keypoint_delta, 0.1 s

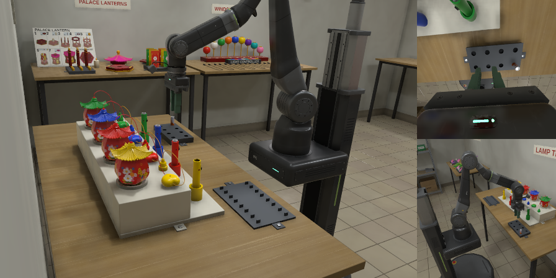R -103 346 1257, 0 100 -1, -46 1 89, 24. Base. Camera 460, 2 34 94, 100 -5 0

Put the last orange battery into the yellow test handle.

R487507556499500502499499502
